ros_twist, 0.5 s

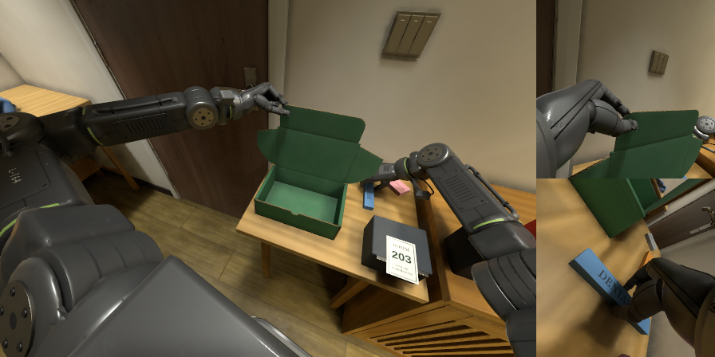R 652 -10 15, 25 5 -97, -21 98 0, 13, tips 13 21 105, 13 56 106, 6 37 60, -8 34 54, -18 33 49. L 522 249 273, 37 -81 -45, -89 -18 -42, 0, tips 14 -30 105, 15 -43 106, 5 -37 60, -8 -34 54, -18 -33 49. Base. Camera 121 45 506, 57 37 -73, 54 -84 0

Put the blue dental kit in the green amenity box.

right_twist: {linear: {x: -0.013, y: -0.026, z: 0.081}, angular: {x: 0.02, y: 0.07, z: -0.18}}
right_gripper: {position: 0.000}
right_thumb: {thumb_x: 0.000, thumb_y: 0.000, thumb_z: 0.000}
right_index: {index_x: 0.000, index_y: -0.003, index_z: -0.001}
right_middle: {middle_x: 0.000, middle_y: 0.000, middle_z: -0.009}
right_ring: {ring_x: 0.000, ring_y: 0.000, ring_z: -0.003}
right_little: {little_x: 0.002, little_y: 0.000, little_z: -0.004}
left_twist: {linear: {x: 0.000, y: 0.000, z: 0.000}, angular: {x: 0.00, y: 0.00, z: 0.00}}
left_gripper: {position: 0.000}
left_thumb: {thumb_x: -0.001, thumb_y: 0.002, thumb_z: -0.001}
left_index: {index_x: 0.000, index_y: -0.003, index_z: 0.001}
left_middle: {middle_x: 0.000, middle_y: 0.000, middle_z: -0.007}
left_ring: {ring_x: 0.000, ring_y: 0.000, ring_z: -0.003}
left_little: {little_x: 0.001, little_y: 0.000, little_z: -0.003}
cmd_vel: {linear: {x: 0.000, y: 0.000}, angular: {z: 0.000}}
